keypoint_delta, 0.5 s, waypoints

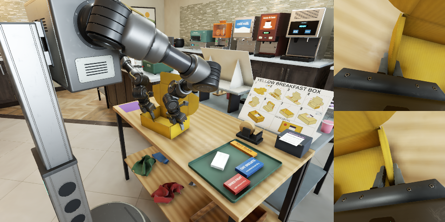R 71 528 946, 28 91 32, 73 2 -68, 20. L -108 536 1114, 29 91 30, 73 0 -69, 9. Base. Camera 1349, -1 41 91, 100 2 0

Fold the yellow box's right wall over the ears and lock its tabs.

R501501499519501484489499512 L499499501493501507506501495 B500500500
